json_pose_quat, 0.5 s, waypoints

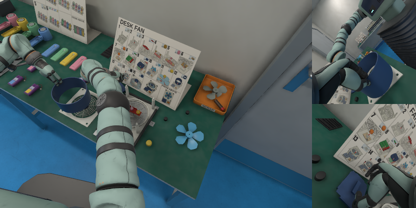R 650 1 37, 0 -1 -100, 80 -59 0, 29, tips 13 11 91, 13 68 92, 6 36 63. L 541 227 112, -8 -27 -96, 27 92 -29, 0, tips 13 -33 104, 18 -41 105, 4 -43 105. Base. Camera 127 -276 738, 54 7 -84, 19 -98 4
{"right": {"position": [0.650, 0.001, 0.037], "rotation": [0.002, 0.893, 0.451, -0.002], "gripper": 0.029, "thumb": [0.013, 0.011, 0.091], "index": [0.013, 0.068, 0.092], "middle": [0.006, 0.036, 0.063]}, "left": {"position": [0.541, 0.227, 0.112], "rotation": [0.019, -0.142, -0.979, 0.143], "gripper": 0.000, "thumb": [0.013, -0.033, 0.104], "index": [0.018, -0.041, 0.105], "middle": [0.004, -0.043, 0.105]}, "base": [0.000, 0.000, 0.000]}

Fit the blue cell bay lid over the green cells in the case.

{"right": {"position": [0.646, -0.002, 0.009], "rotation": [-0.002, 0.893, 0.451, 0.001]}, "left": {"rotation": [0.020, -0.142, -0.979, 0.144], "thumb": [0.019, -0.070, 0.080], "index": [0.014, -0.008, 0.078], "middle": [0.005, -0.026, 0.092]}}
